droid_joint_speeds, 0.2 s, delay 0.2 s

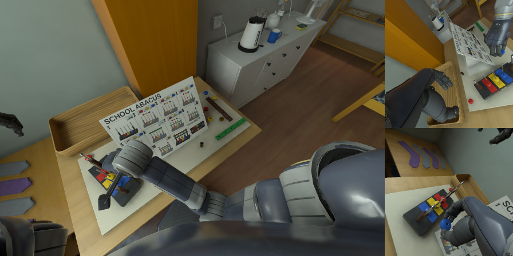R joints -77 27 18 101 -8 -89 -4, 285 201 172, 0 0 -100, 51 86 0, 22, tips 15 28 124, 24 64 126, 6 64 126, -10 42 56, -22 42 51. L joints 92 84 -63 81 111 -96 -55, 383 462 345, 0 0 -100, -65 76 0, 46, tips 15 -16 124, 24 -77 125, 7 -77 125, -10 -40 66, -22 -39 60. Torso joints 622. Base. Head -11 57. Camera 100 -11 690, 53 -11 -84, -20 -98 0

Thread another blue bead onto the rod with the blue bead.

[0.06, 0.37, -0.09, -0.48, 0.12, 0.05, -0.21, 0.93, 0.000, 0.000, 0.000, 0.000, 0.000, 0.000, 0.000, 0.000, 0.000, 0.000, 0.000, 0.000, 0.000, 0.000, 0.000, 0.00, 0.00, 0.00, 0.01, 0.00, 0.00, 0.01, 0.52, 0.000, 0.000, 0.000, 0.000, 0.000, 0.000, 0.000, 0.000, 0.000, 0.000, 0.000, 0.000, 0.000, 0.000, 0.000, 0.000, 0.000, 0.000, 0.00, 0.00, 0.00]
